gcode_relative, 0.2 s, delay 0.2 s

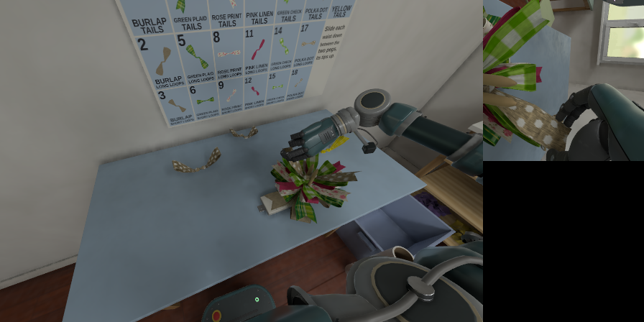R 433 -280 1040, 61 41 -68, -56 83 -1, 37, tips 15 18 125, 23 70 125, 6 70 125, -10 43 56, -22 42 50. Base. Head -17 49. Camera 127 -29 1407, 63 -19 -75, -30 -96 0

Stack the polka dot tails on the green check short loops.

G91 G1 X0.0 Y0.1 Z-0.3 A0.0 B0.0 C0.0 S21.6
M100 (thumb) -0.4 -10.6 2.4
M100 (index) 0.8 5.3 0.9
M100 (middle) 0.4 5.0 1.1
